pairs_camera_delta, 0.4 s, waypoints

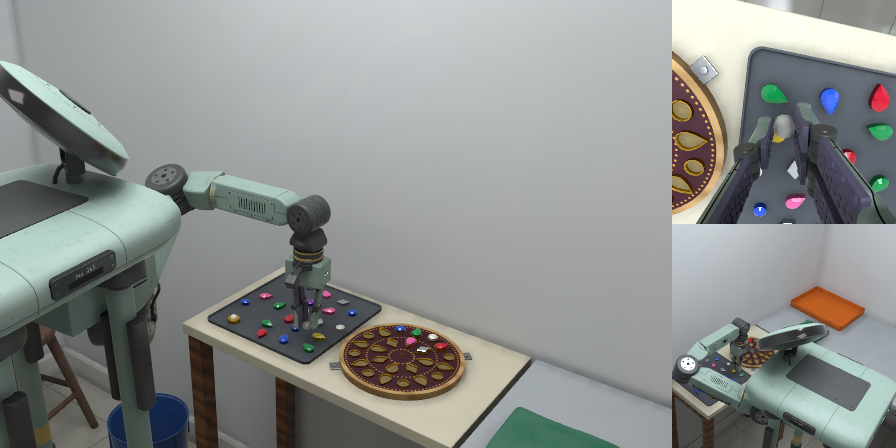R -61 205 1617, -2 91 41, -90 -20 39, 18. Base. Camera 913, 2 -91 -41

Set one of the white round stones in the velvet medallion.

position x=+90 y=+35 z=-78 rotation rx=-0.1 ry=+2.7 rz=+0.6 grip=-3
